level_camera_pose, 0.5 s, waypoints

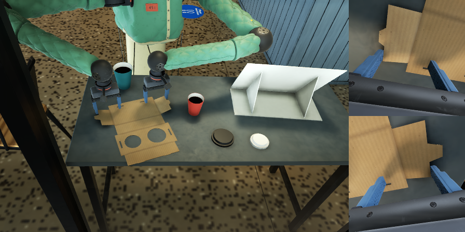R -243 887 893, 1 100 0, -93 1 -37, 92. L -30 888 978, -2 100 0, -93 -2 -37, 92. Base. Camera 1765, 5 72 70, 100 -6 0
R439722473501600500407501463092 L492722495498600500407498463092 B500500500

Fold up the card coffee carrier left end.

R439716473502600501407502463090 L493716495498600500407498463090 B500499500
